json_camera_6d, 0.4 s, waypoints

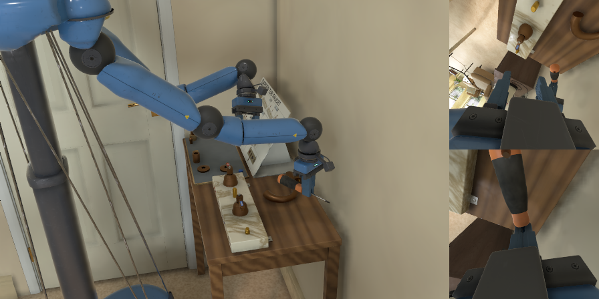R 270 135 1575, 5 88 47, 71 -36 60, 5. L 79 -51 1640, 3 99 -13, 92 2 39, 48. Base. Camera 1009, -6 -88 -47
{"right": {"position": [0.270, 0.135, 1.575], "rotation": [-0.699, -0.300, 0.649, 0.713, -0.363, 0.601], "gripper": 0.005}, "left": {"position": [0.079, -0.051, 1.640], "rotation": [-0.386, 0.131, 0.913, 0.922, 0.024, 0.387], "gripper": 0.048}, "base": [0.000, 0.000, 0.000]}

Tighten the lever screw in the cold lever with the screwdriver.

{"right": {"position": [0.238, 0.120, 1.572], "rotation": [-0.596, -0.460, 0.658, 0.801, -0.398, 0.446], "gripper": 0.000}, "left": {"position": [0.084, -0.069, 1.616], "rotation": [-0.346, 0.131, 0.929, 0.938, 0.019, 0.346], "gripper": 0.048}, "base": [0.000, 0.000, 0.000]}
